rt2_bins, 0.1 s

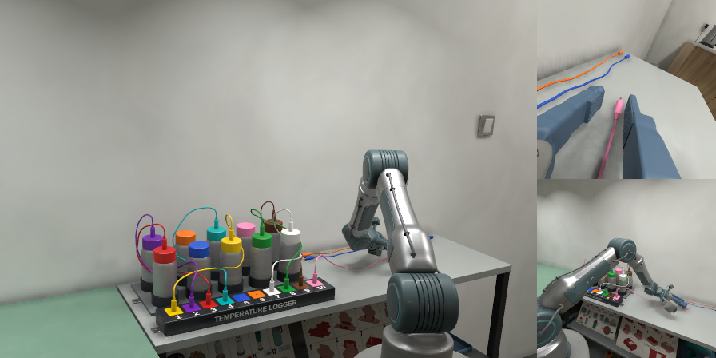R 513 -605 36, 2 -93 -38, -100 -4 5, 36. Base. Camera -544 979 691, 72 -66 -22, -67 -74 3

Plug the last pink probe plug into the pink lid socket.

0 128 125 125 128 128 128 188 128 128 128
